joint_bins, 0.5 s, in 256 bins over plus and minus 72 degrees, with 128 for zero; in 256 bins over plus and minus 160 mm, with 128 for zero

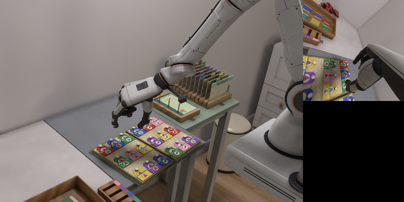R joints -19 22 129 -56 -28 30, 543 264 126, 22 2 -97, 46 88 12, 46, tips 22 20 175, 21 113 177, 9 62 105, -14 59 92, -31 57 82. Torso joints 583. Base. Camera -253 1001 825, 60 -64 -48, -69 -72 9

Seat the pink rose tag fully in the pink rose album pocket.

142 141 99 80 122 171 87 127 128 128 128 128 129 128 128 128 128 126 129 128 127 130 128 128 128 128
